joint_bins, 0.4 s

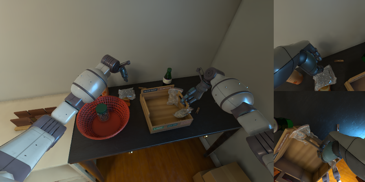R joints 65 25 -44 53 72 -95 77, 778 -173 870, -41 78 -46, 21 -41 -89, 0, tips 21 59 149, 27 72 153, 6 67 151. L joints 50 30 -29 85 27 -69 52, 855 256 942, 12 -29 -95, -92 -39 0, 22, tips 21 -37 153, 30 -79 154, 6 -79 154. Torso joints 545. Base. Head 12 44. Camera 140 17 1528, 70 15 -69, 21 -98 0

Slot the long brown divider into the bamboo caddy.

135 129 130 108 127 127 110 0 128 128 128 128 128 128 128 128 128 121 125 126 118 123 143 127 47 128 128 128 128 128 128 128 128 128 128 128 128 128 128 128
